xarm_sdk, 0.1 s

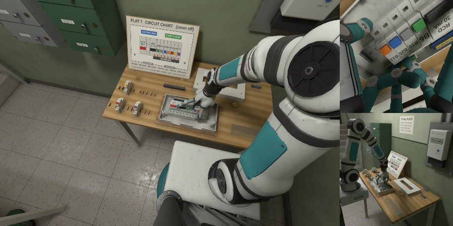R 404 132 75, 2 12 -99, 100 0 2, 53, tips 0 -68 146, 111 -36 130, 9 13 147, -11 16 147, 20 7 93. Base. Camera 2 201 760, 43 10 -90, 23 -97 0
arm.set_servo_cartesian([404.4, 131.7, 74.8, 179.1, -6.9, 90.1])
arm.set_gripper_position(285)
arm.move_thumb(0.0, -68.0, 146.2)
arm.move_index(111.0, -36.0, 129.7)
arm.move_middle(9.2, 12.8, 146.5)
arm.move_ring(-11.4, 16.1, 147.5)
arm.move_little(19.7, 6.6, 93.4)
base.move(0.0, 0.0, 0.0)

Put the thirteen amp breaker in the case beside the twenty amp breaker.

arm.set_servo_cartesian([404.3, 131.8, 74.6, 179.1, -6.8, 90.1])
arm.set_gripper_position(239)
arm.move_thumb(0.0, -60.7, 146.8)
arm.move_index(110.9, -35.8, 129.8)
arm.move_middle(9.2, 13.0, 146.5)
arm.move_ring(-7.4, 10.1, 146.4)
arm.move_little(19.5, 6.6, 93.2)
base.move(0.1, 0.0, 0.0)
